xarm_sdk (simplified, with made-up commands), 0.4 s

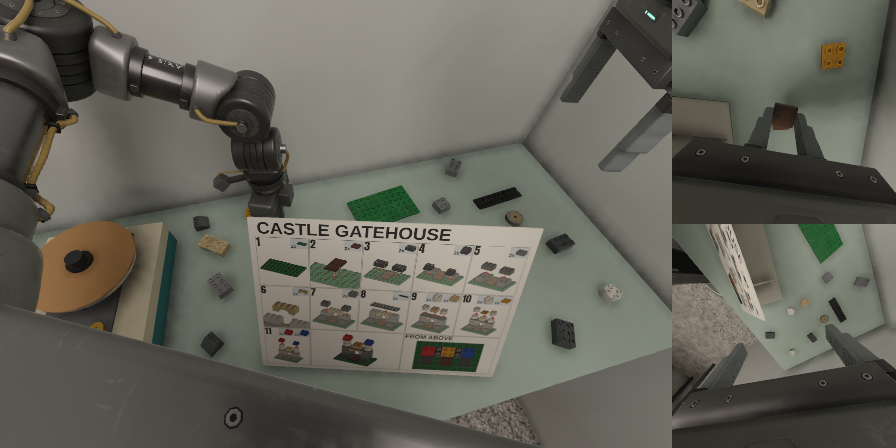R 470 -199 405, 0 0 -100, 99 15 0, 110. L 479 236 62, 0 0 -100, 100 7 0, 30. Base. Camera 120 17 625, 56 13 -82, 23 -97 0
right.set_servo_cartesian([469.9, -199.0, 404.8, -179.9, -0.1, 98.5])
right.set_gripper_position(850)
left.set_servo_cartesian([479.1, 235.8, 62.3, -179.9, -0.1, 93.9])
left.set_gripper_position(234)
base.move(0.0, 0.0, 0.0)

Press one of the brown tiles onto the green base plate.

right.set_servo_cartesian([470.1, -199.4, 404.9, -179.9, -0.1, 98.5])
left.set_servo_cartesian([529.2, 140.1, 60.8, -179.9, -0.1, 70.2])
left.set_gripper_position(1)
base.move(0.1, 0.0, 0.0)
